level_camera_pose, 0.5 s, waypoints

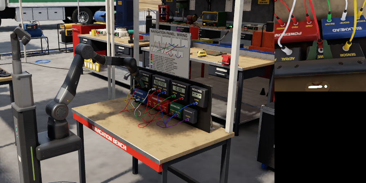R 36 675 2495, 40 87 29, -59 0 81, 12. Base. Camera 878, 0 28 96, 100 0 0
R509669874540587529441500581012 B500500500

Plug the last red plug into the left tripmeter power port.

R513669877541586530441500581000
